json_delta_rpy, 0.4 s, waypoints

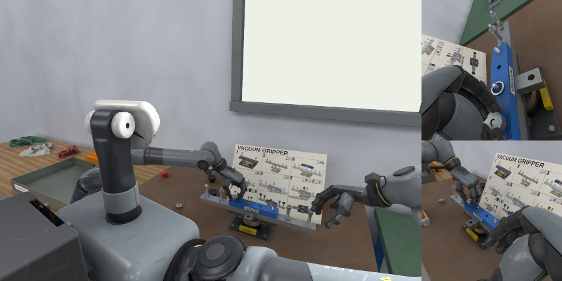R 463 -301 246, -38 44 -81, 77 64 0, 47, tips 17 15 124, 26 78 125, 6 79 124, -13 40 67. L 577 50 125, 5 1 -100, -53 85 -2, 19, tips 17 -29 123, 25 -65 124, 6 -65 125, -14 -42 57. Base. Camera -158 -370 648, 76 56 -31, 59 -81 -1

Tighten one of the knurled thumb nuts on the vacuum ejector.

{"right": {"position": {"x": 0.2, "y": -0.2, "z": 0.0}, "thumb": {"thumb_x": 0.1, "thumb_y": -0.1, "thumb_z": 0.0}, "index": {"index_x": 0.3, "index_y": -0.8, "index_z": 0.0}, "middle": {"middle_x": 0.0, "middle_y": -0.3, "middle_z": 0.5}, "ring": {"ring_x": 0.0, "ring_y": -0.3, "ring_z": 0.3}}, "left": {"position": {"x": 0.3, "y": -0.2, "z": -0.1}, "rotation": {"roll": 0.8, "pitch": 0.1, "yaw": -19.8}, "grip": 0.05, "thumb": {"thumb_x": 3.5, "thumb_y": -30.7, "thumb_z": -12.2}, "index": {"index_x": -1.0, "index_y": 15.6, "index_z": -5.0}, "middle": {"middle_x": 0.0, "middle_y": 16.3, "middle_z": -7.2}, "ring": {"ring_x": 0.2, "ring_y": 0.3, "ring_z": 0.1}}, "base": {"forward": 0.1, "left": 0.0, "turn_left": 0.0}}
